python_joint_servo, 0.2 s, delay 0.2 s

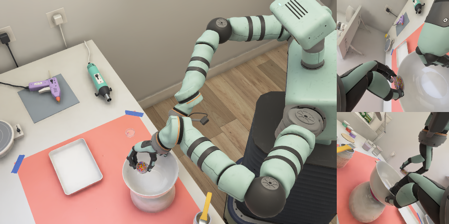R joints 113 9 -86 72 -123 33 -148, 489 291 151, 12 28 -95, 37 88 31, 0, tips 12 31 104, 17 42 105, 4 44 104. L joints 114 100 -98 120 85 -73 60, 536 385 207, 4 34 -94, -99 12 0, 30, tips 13 -17 105, 18 -61 105, 3 -59 106. Torso joints 153. Camera 321 913 1192, 15 -60 -79, -97 -24 -1
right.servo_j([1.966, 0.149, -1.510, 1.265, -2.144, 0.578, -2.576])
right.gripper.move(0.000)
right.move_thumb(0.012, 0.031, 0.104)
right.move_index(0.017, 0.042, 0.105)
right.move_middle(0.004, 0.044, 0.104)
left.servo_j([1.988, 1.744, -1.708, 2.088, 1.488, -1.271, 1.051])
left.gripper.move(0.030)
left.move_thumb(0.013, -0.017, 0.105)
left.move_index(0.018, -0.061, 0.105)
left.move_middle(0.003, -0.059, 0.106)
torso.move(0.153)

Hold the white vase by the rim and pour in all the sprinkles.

right.servo_j([1.966, 0.149, -1.510, 1.265, -2.143, 0.578, -2.577])
right.move_thumb(0.014, 0.041, 0.101)
right.move_index(0.017, 0.033, 0.102)
right.move_middle(0.004, 0.043, 0.104)
left.servo_j([1.986, 1.764, -1.692, 2.077, 1.589, -1.271, 1.264])
left.gripper.move(0.016)
left.move_thumb(0.014, -0.030, 0.103)
left.move_index(0.017, -0.053, 0.104)
left.move_middle(0.003, -0.055, 0.104)
